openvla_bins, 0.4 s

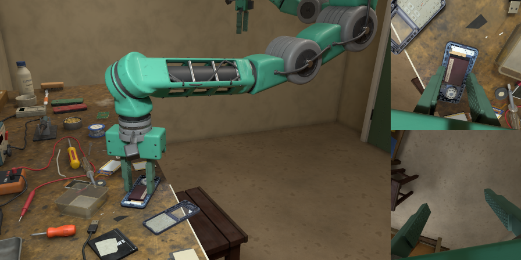R 220 -471 1592, 0 93 37, 37 -34 86, 104. L -119 129 723, 0 93 37, -98 -7 17, 38. Base. Camera 1160, 0 -93 -37

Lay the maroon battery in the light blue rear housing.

128 128 128 128 128 128 255 126 92 101 128 128 128 172 128 128 128
